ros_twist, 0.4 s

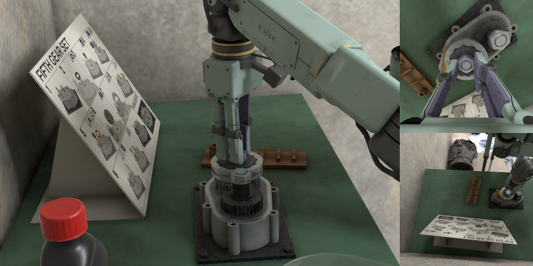R 500 157 130, 0 0 -100, 24 97 0, 26. Base. Camera 196 985 527, 37 -84 -39, -92 -38 -5

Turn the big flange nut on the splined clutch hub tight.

twist: {linear: {x: 0.000, y: 0.000, z: -0.003}, angular: {x: 0.00, y: 0.00, z: 0.00}}
gripper: {position: 0.039}
cmd_vel: {linear: {x: 0.000, y: 0.000}, angular: {z: 0.000}}
